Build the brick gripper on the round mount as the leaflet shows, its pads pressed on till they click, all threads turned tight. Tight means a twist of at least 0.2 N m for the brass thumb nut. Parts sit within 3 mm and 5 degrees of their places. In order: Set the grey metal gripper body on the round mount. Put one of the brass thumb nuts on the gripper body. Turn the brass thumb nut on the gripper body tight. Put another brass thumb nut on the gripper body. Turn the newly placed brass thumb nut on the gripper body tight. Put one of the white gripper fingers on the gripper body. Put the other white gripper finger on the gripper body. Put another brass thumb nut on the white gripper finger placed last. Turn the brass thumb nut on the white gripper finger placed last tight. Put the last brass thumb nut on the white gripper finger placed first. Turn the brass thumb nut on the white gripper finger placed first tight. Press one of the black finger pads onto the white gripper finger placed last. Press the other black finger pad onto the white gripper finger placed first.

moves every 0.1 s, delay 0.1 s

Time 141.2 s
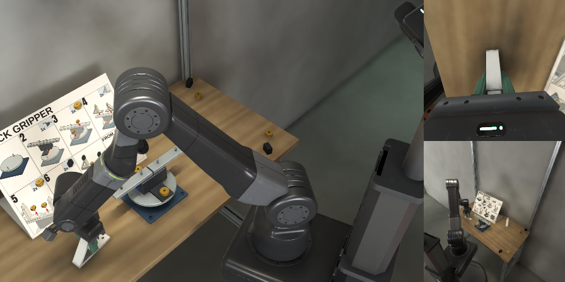C545 R420779425500600500419500558027e470643415

R521476513500502500500
R532466516500503500500
R544457517500504500500
R551453518500505500500
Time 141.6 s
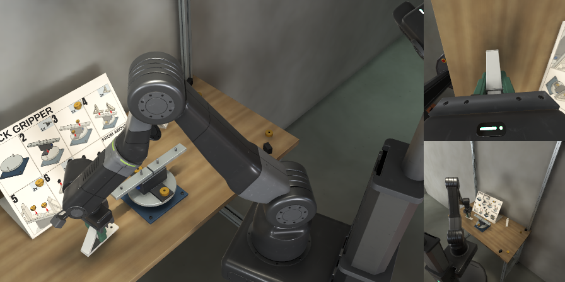C545 R428769431500600500420500560027e480634418

R549452523500505500500
R540453529500504499500
R521459539500504499500
R504467546500504499500
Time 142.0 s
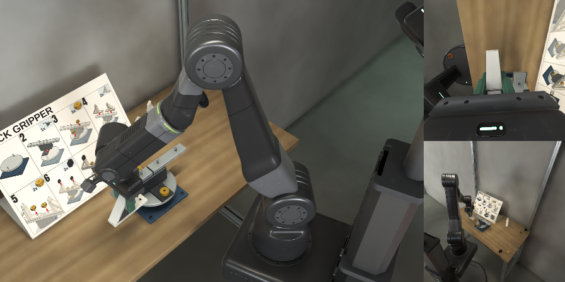C545 R448749440499600500425500566027e505619424

R491482544500503499500
R486495536501502500500
R489504521
R496506508
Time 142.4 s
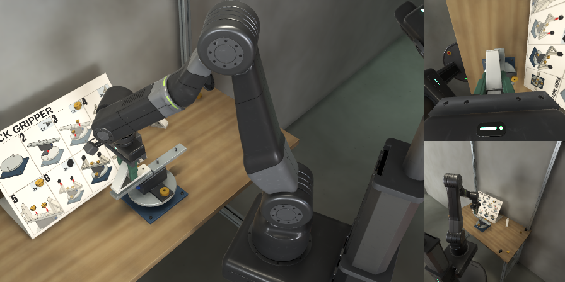C545 R447741458500600499428500569027e508618431

R500504501
hold
hold
hold
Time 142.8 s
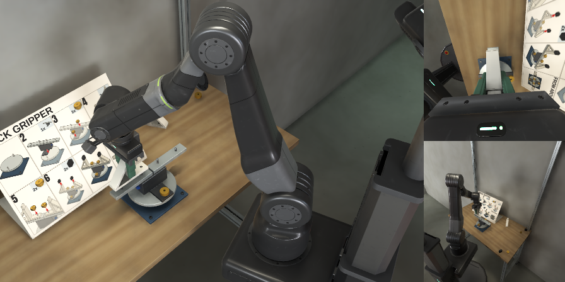C545 R445742460500600500428500569027e506619432

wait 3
R500500500
R499502500500501500500
R499503499
R500505499
R501509500
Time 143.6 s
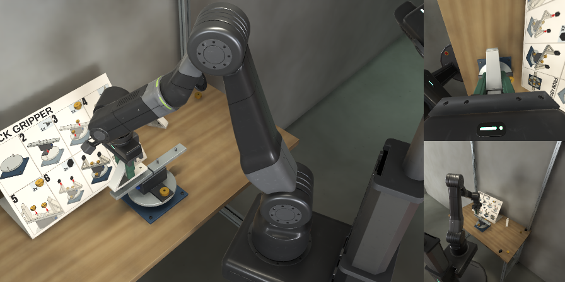C545 R445743460500600500428500570027e505620432

R501512500
R501510500
R501507500500500500500
hold
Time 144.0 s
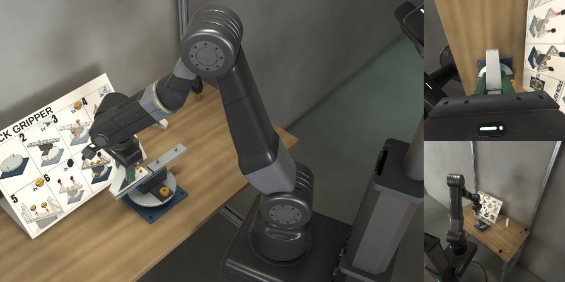C545 R445748460500600500428500570027e502621432

hold
hold
hold
R501500500500500500514
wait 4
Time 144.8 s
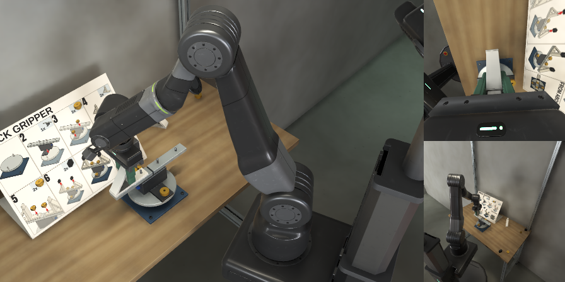C545 R445749460500600500428500570035e501622433

hold
R501497500
R501492500
R501483500
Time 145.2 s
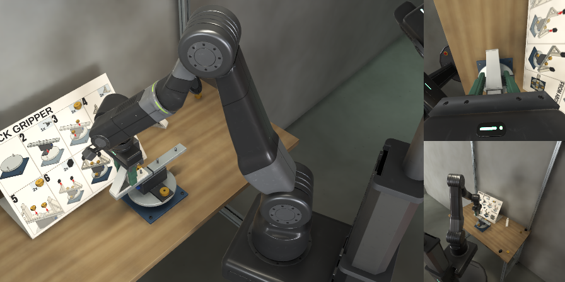C545 R445748460500600500428500570041e501621432

R501472500
R501462502
R501456505500502500500
R501455515500505501500
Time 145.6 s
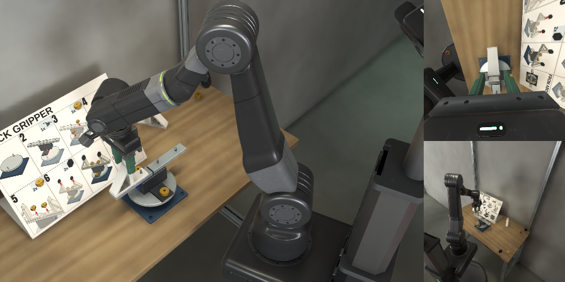C545 R445735461500600500429500570041e509618431

R502456528500509502500
R503463542500514502514
R504473553500517503500
R503489560500519503500
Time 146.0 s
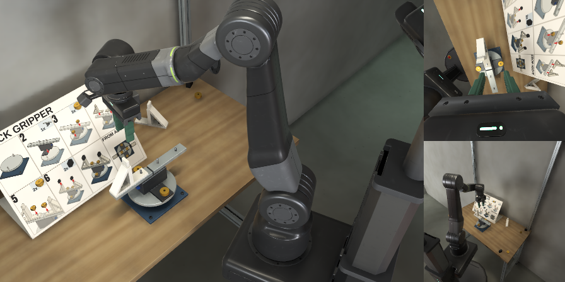C545 R446717475497600500441498581041e518615433

R504506563501520504500
R503522563501521504500
R504533562500521504500
R504539562499520504500
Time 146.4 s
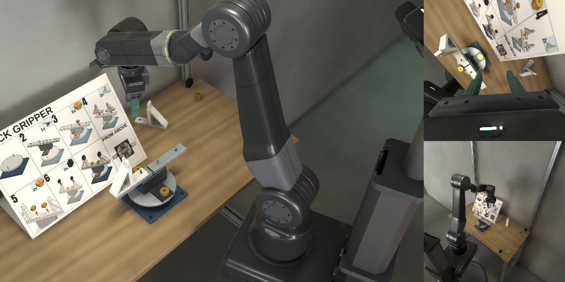C545 R447722502492600502469496595055e513618443

R504541562499520504500
R503542562500521505500
R503543562500521505500
R504540558499519504500
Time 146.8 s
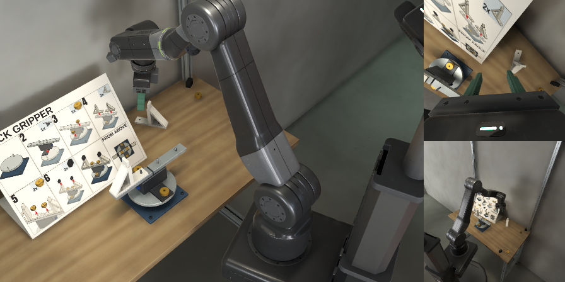C545 R449740529486599503500497600055e503628462

R503536552499517504500
R502528540499513504500
R501518525500509503500
R501509513
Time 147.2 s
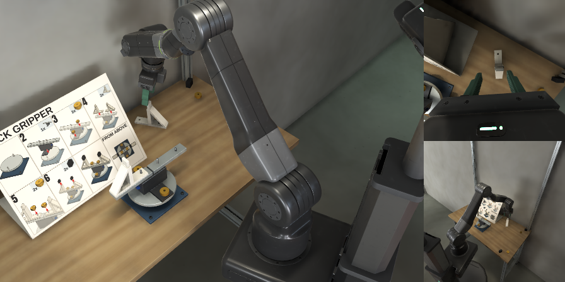C545 R450753549482598504521500598055e497641480

R500503504501502500500
R500501499500501500500
hold
hold
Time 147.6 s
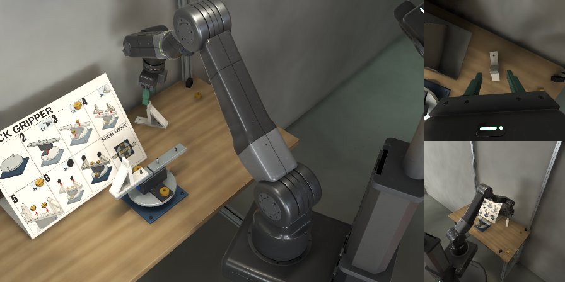C545 R450755552481598505525500597055e496643483

hold
hold
R500499498
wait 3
R500502499500499500500
R500507499
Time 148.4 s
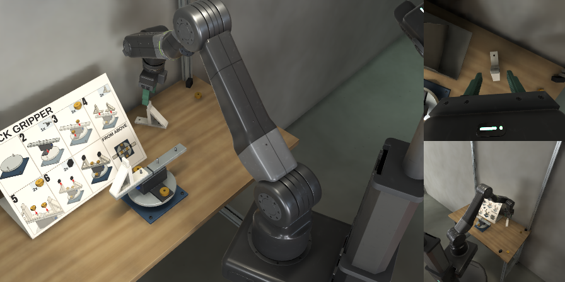C545 R450755552481598505525500597055e496643482

R500515499
R500522499
R500530499
R500534499
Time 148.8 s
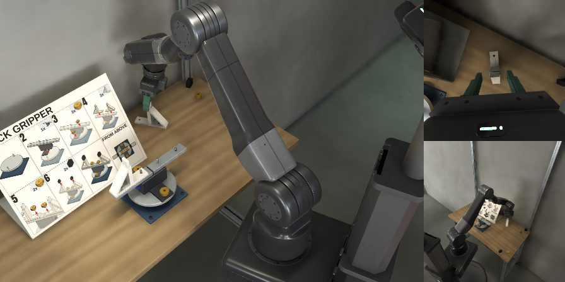C545 R450764552481598504524501597055e494646485

R501532499
R501525499
R500517499
R500510499
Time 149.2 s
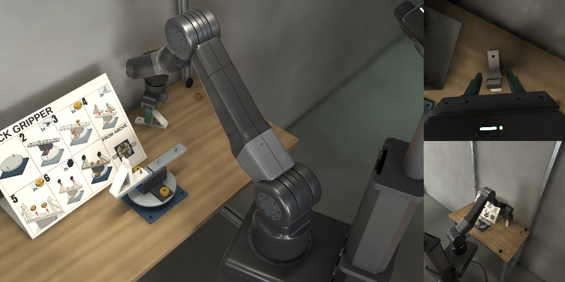C545 R450777552481598504524501597055e491653489

R500503499
hold
hold
R501499499501500500460
R501499499501500500460
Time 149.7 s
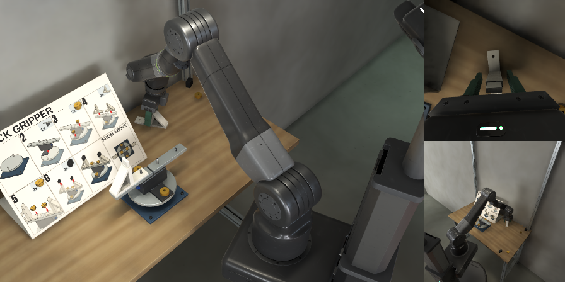C545 R450778552481598504524500597055e490655490

R500499499500500500460
hold
R500499498500500500460
R501499498500500500472
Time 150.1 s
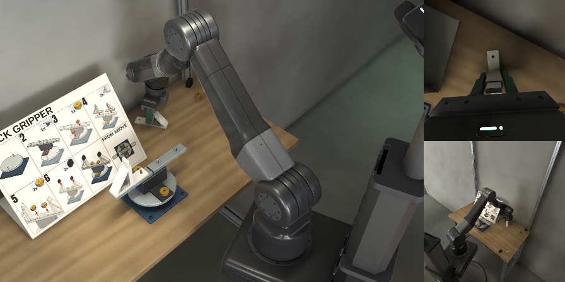C545 R450778552481598505524500597027e490655490

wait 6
R500499499
hold
hold
R505494494500497500500
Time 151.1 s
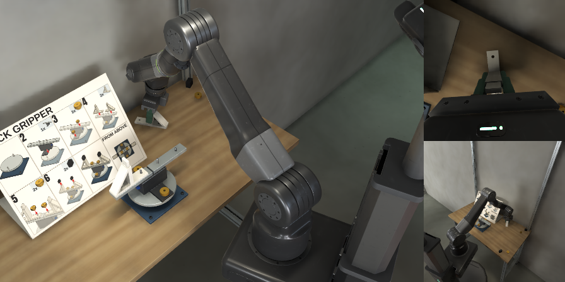C545 R450778552481598505524500597027e490655490

R511487487500493500500
R519476475500488499500
R525466464500483498500
R528457454500478498500
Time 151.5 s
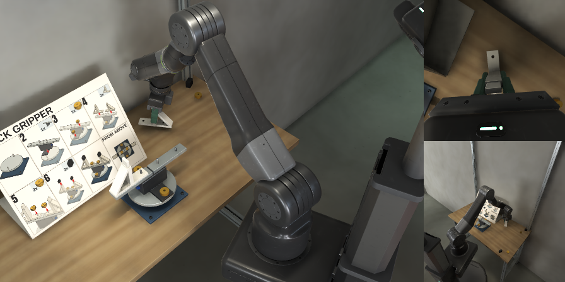C545 R455771545481598502511500599027e493649486

R529453447500475499500
R526452443499473499500
R521453441499473499500
R516458440499474499500
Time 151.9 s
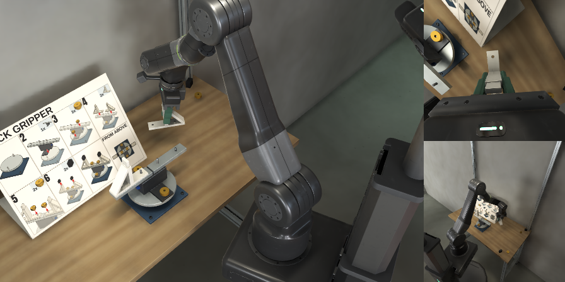C545 R467752522483598496474500596027e506630469

R512466439499474500500
R507477441498475501500
R503488446498477501500
R500498457499482501500
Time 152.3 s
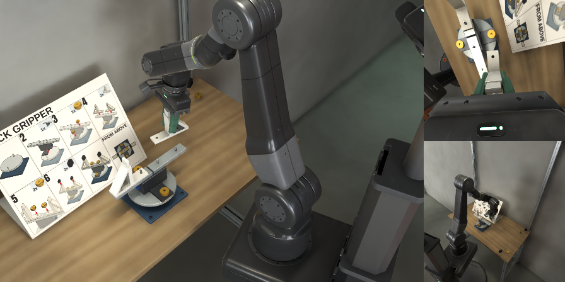C545 R471739497485598489440500580027e518618449

R499504470499488501500
R499508484499494500500
R500508494
R500505499500499500500
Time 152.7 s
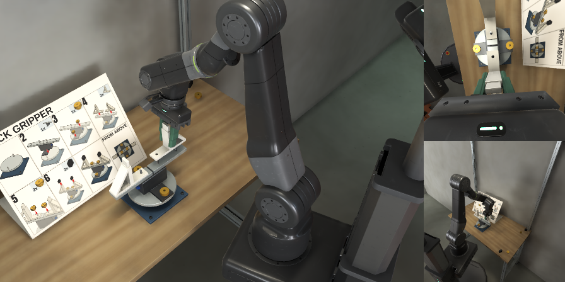C545 R471741486486598486429500570027e519617444

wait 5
R500499500
hold
R501500500
hold
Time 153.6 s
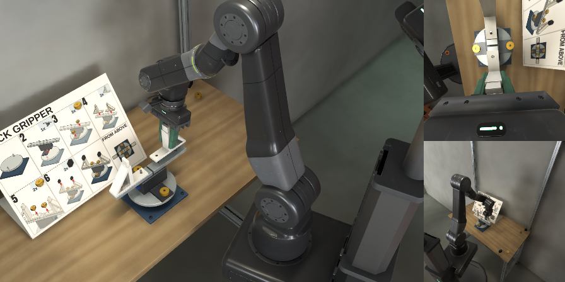C545 R470742486487598486428500569027e518617444

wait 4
R501500500
R501501500
R501503500
R500506499
R500510499
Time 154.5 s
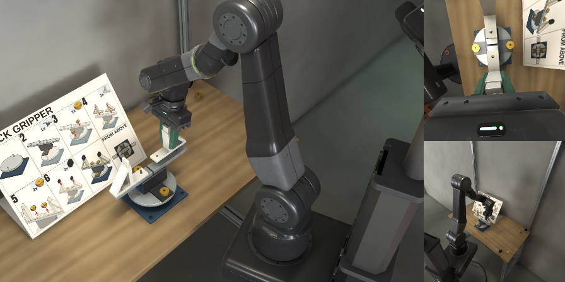C545 R471743487487598486428500569027e518617445

R501512500
R501510500
R501506499500501501500
R501503499
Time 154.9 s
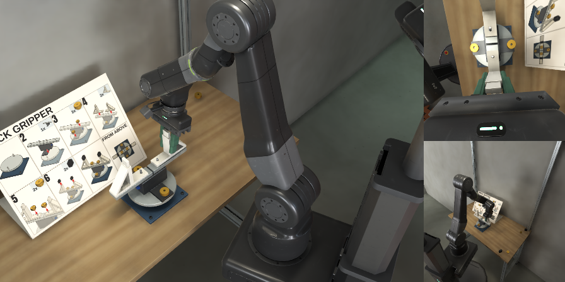C545 R471748487487598486428500569027e515619447

R501501499500500500500
hold
hold
R500501500500500500514
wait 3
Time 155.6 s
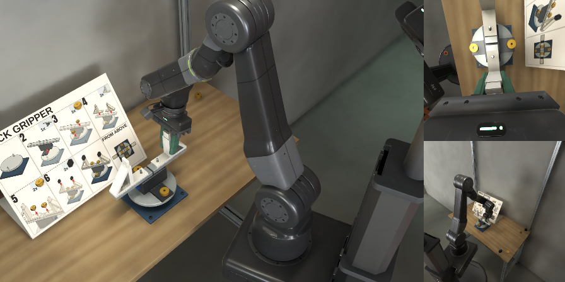C545 R471748486486598486429500570027e514619448

hold
R501500499
R501496499
R501492499
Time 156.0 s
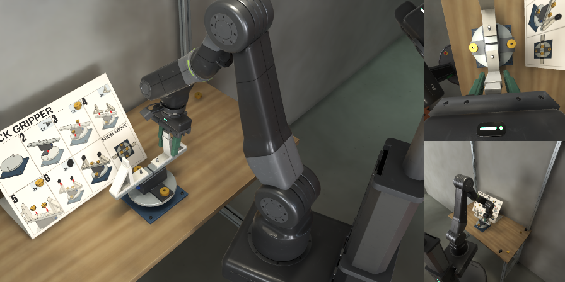C545 R471749487486598486429500570041e514619448

R501484499
R500473500
R502464501500499500500
R504460504501496500500
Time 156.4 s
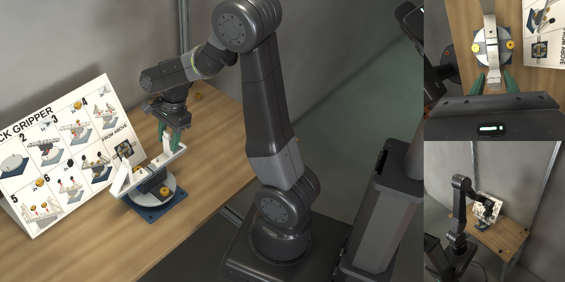C545 R471742487486598486429500570041e519617444

R511464512502490501500
R520473522503482501500
R530489532505473502506
R539507540507465502500
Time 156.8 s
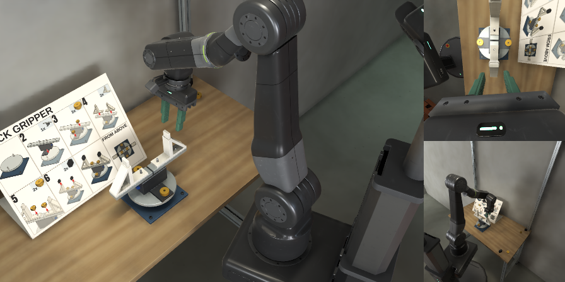C545 R474728490487598487421498562041e528614440

R545523543507461501500
R548535542507459501500
R550541540507459501500
R552543537507459500500
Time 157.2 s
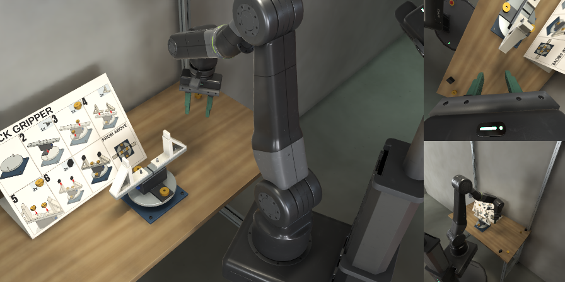C545 R494735510490599490401491505047e527616450

R554544535507458500500
R556544532506458499500
R558543529506459499500
R559543527506459499500
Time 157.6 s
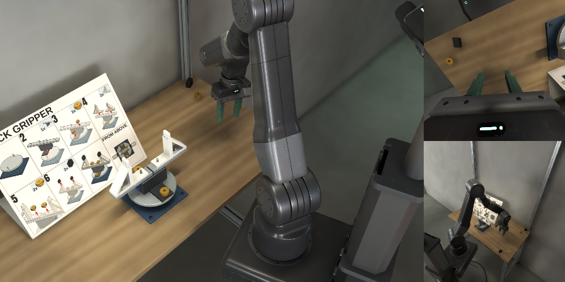C545 R517754525494600494417492445047e527624470

R557541523505461498500
R552537519504464497500
R541529513503472498500
R527519507502482498500
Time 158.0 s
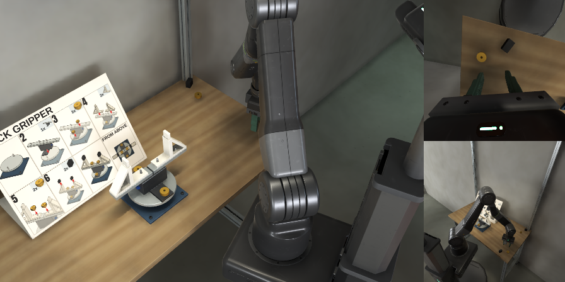C545 R542771536498600498462497408047e534634489

R515510503502490499500
hold
R501500500
hold
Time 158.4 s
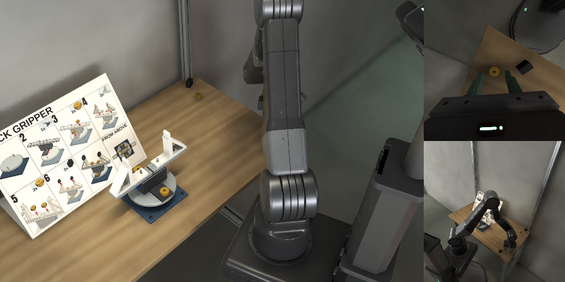C545 R550777538499600499479499402047e538637494

hold
hold
hold
R499500499
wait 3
R501502498
R502505497500500499500
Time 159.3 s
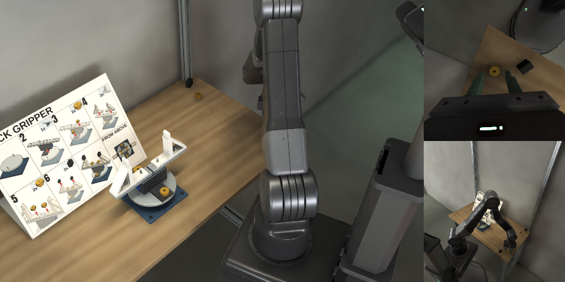C545 R549777538499600500479499402047e538637494

R502509497
R500512498
R500510499
R500506499
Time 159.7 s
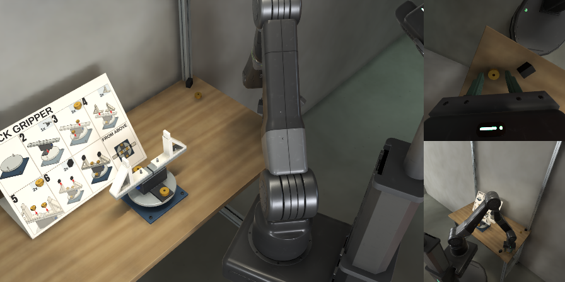C545 R550780537500600499479499402047e538640496

R500503499
hold
hold
R500499499501500500460
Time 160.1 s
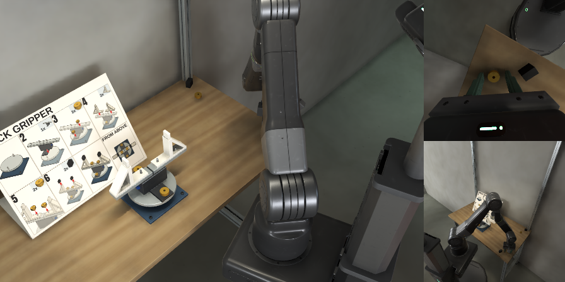C545 R550783537500600499479499402047e538641498

R500499499501500500460
R500499499500500500460
R500499499500500500460
R500499499500500500476
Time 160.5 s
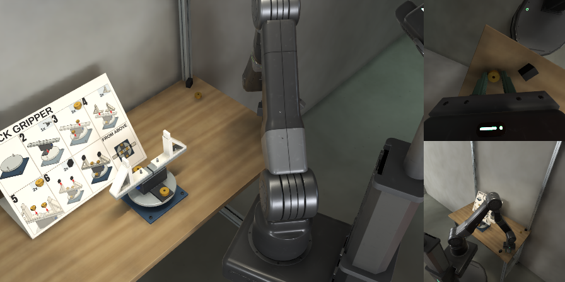C545 R550782537500600500479500402023e538641498

hold
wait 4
R493494497500495500500
R485488494500489500500
R472477489500479500500
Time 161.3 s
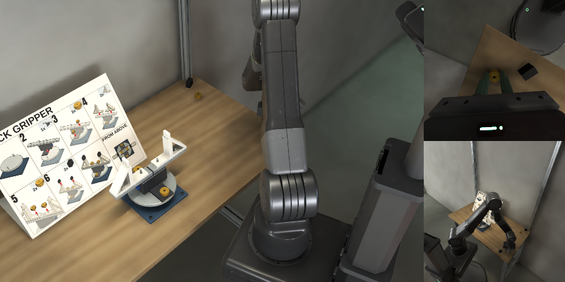C545 R549782537500600500481500402023e537640497

R460466484500469500500
R450457478500461500500
R445452475500457501500
R445450472499455501500
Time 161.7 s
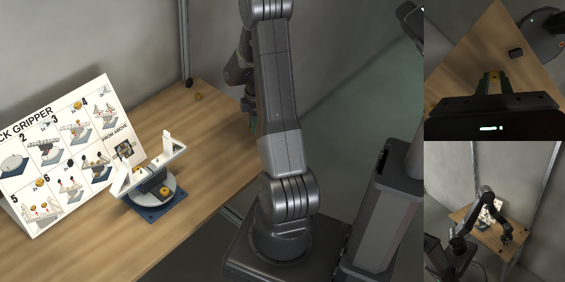C545 R532768531501600500525500403023e529630482

R446450470499454500500
R446450467499454500500
R447450465499454501500
R449449464499454501500
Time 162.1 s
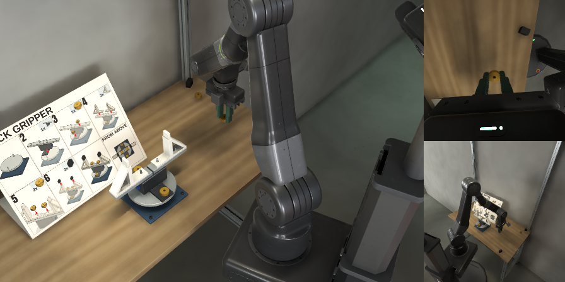C545 R508747518501600500581499441023e525619458

R450450463499454501500
R452456460499454501500
R453464459499454501500
R454480457500454500500
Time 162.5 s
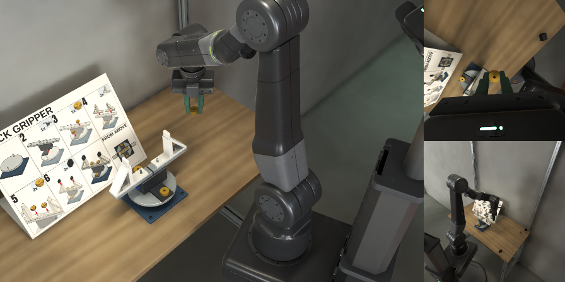C545 R487726502501600500600499506023e529614440

R456498457500456500500
R463517461499462500500
R471529469499469501500
R482536480499480501500
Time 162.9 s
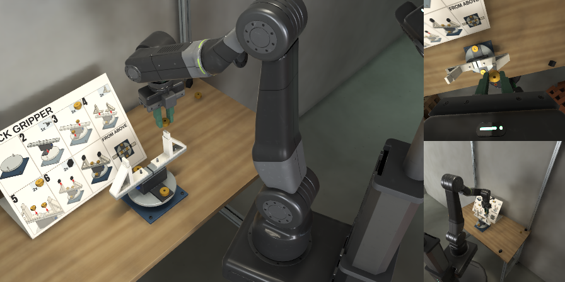C545 R468724484501600501576499565023e526614434

R491539489499490501500
R497537496499496501500
R500531499
R501521500
